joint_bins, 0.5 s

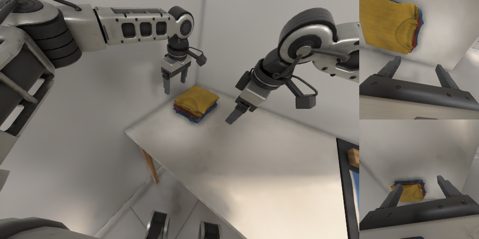R joints 96 43 -81 115 -93 88 12, 434 -115 197, 27 13 -95, -85 49 -17, 90. L joints 107 17 -103 68 97 -88 -70, 564 107 191, 16 11 -98, -86 50 -8, 90. Torso joints 302. Base. Camera 120 14 438, 70 12 -70, 17 -99 0

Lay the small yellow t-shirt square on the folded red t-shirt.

134 145 135 145 146 141 131 208 136 125 134 127 134 113 128 210 128 128 128 128
